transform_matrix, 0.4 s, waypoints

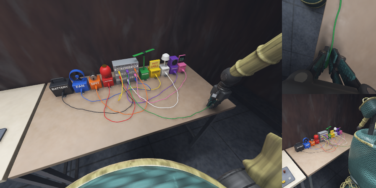R 492 -577 25, 0 -3 -100, 100 9 0, 11. Base. Head -13 44. Camera 131 -20 591, 70 -16 -70, -22 -98 0
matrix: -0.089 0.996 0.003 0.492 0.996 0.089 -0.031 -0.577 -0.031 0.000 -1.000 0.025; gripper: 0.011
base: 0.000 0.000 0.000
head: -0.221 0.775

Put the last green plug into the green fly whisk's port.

matrix: -0.318 0.948 0.011 0.527 0.948 0.318 -0.030 -0.546 -0.032 0.000 -0.999 0.073; gripper: 0.000
